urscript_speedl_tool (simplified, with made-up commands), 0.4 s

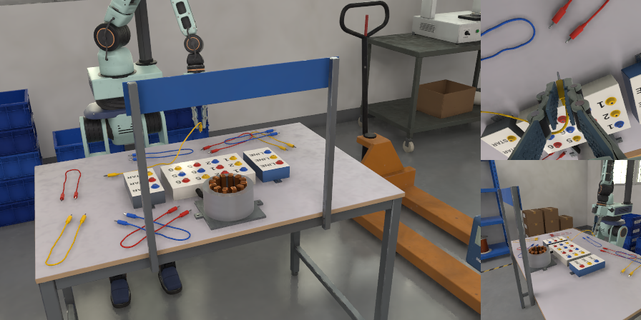R -164 607 1686, 3 97 -23, 99 1 17, 11. Base. Camera 1546, -1 41 91, 100 3 0

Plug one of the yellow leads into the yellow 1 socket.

speedl(in_tool([0.035, 0.156, 0.027, -0.02, -0.57, -0.09]), a=5)
rq_move(255)
set_base([0.000, 0.000, 0.000])
